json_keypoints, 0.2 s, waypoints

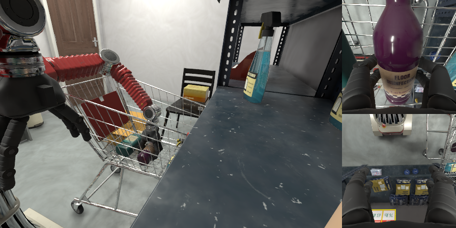R 464 82 864, -1 0 -100, 0 100 0, 126, tips 18 -74 147, 18 74 147, -18 74 147, -18 -74 147. L 420 545 512, 1 -17 -99, 100 2 0, 39, tips 18 27 144, 18 -28 145, -18 -30 145, -18 29 145. Camera 776 -71 1067, -34 85 -41, 92 38 3
{"right": {"points": [465.0, 82.8, 984.0, 464.3, 9.3, 864.3, 464.4, 155.4, 863.7], "thumb": [18.4, -73.8, 146.7], "index": [18.4, 73.6, 146.7], "middle": [-18.4, 73.6, 146.7], "ring": [-18.4, -73.7, 146.7]}, "left": {"points": [419.2, 565.0, 630.2, 449.5, 545.3, 512.1, 390.7, 543.9, 511.9], "thumb": [18.5, 27.2, 144.0], "index": [18.4, -27.6, 145.2], "middle": [-18.4, -30.1, 145.5], "ring": [-18.4, 28.9, 144.9]}}

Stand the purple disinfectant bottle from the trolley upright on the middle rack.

{"right": {"points": [464.7, 82.5, 984.0, 464.1, 9.0, 864.3, 464.1, 155.1, 863.8]}, "left": {"points": [419.8, 565.1, 645.6, 442.8, 545.2, 527.5, 398.7, 544.1, 527.3], "thumb": [18.4, -1.0, 133.1], "index": [18.4, 16.4, 122.2], "middle": [-18.4, 16.1, 122.5], "ring": [-18.4, -14.5, 124.2]}}
